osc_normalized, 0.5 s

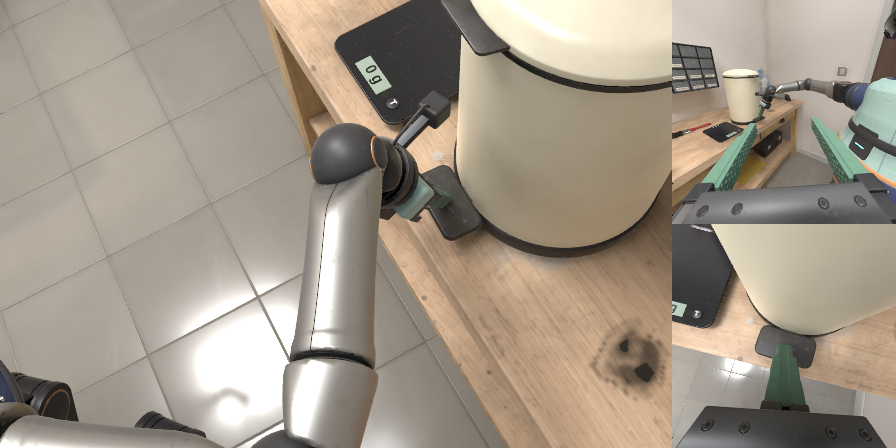R 474 -534 64, 37 -27 -89, -58 -81 0, 0. L 438 118 334, -22 -97 -7, -97 21 10, 80. Camera 88 -631 846, 37 23 -90, 30 -95 -12

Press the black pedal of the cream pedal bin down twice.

[0.001, 0.000, -0.231, 0.000, 0.000, 0.000, 1.00, 0.000, 0.000, 0.000, 0.000, 0.000, 0.000, -1.00]
